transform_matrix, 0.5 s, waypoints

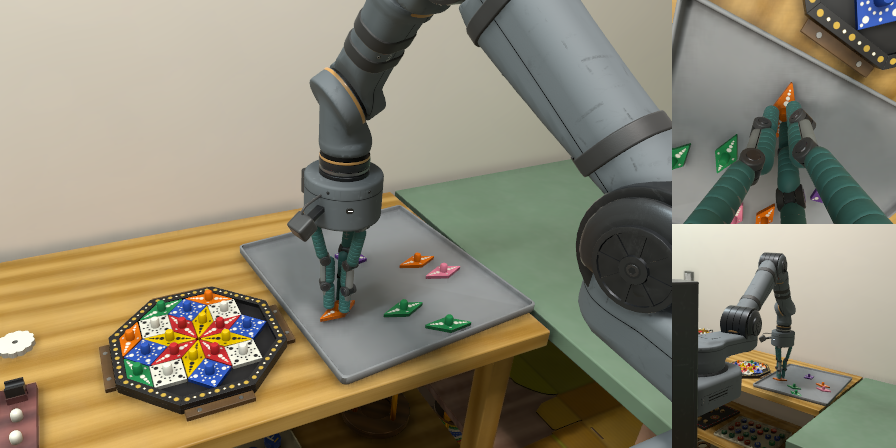R 598 76 32, 0 1 -100, 26 96 1, 11. Base. Camera -10 365 535, 79 -37 -49, -41 -91 3
matrix: -0.964 0.265 0.001 0.598 0.265 0.964 0.007 0.076 0.000 0.007 -1.000 0.032; gripper: 0.011
base: 0.000 0.000 0.000

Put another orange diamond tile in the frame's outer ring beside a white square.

matrix: -0.922 0.388 0.001 0.586 0.388 0.922 0.008 0.118 0.002 0.007 -1.000 0.064; gripper: 0.008
